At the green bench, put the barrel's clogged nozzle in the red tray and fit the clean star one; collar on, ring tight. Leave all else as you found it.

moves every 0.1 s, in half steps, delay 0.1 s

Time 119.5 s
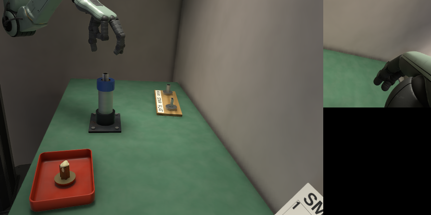C524 R459546461509599495588490454083t519505648i530607650m508607650r486549579e364540509

hold
hold
hold
hold
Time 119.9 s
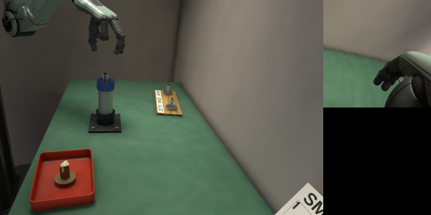C524 R459546461509599495588490454083t519505648i530607650m508607650r486549579e364540509

done
